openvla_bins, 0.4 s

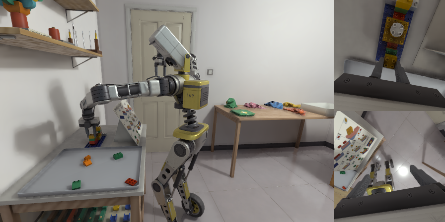R -53 -309 1354, -2 97 25, 54 -20 82, 110. L -488 157 1041, -3 93 38, 99 -2 14, 30. Base. Camera 503, 1 -97 -25

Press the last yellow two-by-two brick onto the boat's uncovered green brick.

128 128 128 128 128 128 255 129 145 132 126 129 125 1 128 128 128
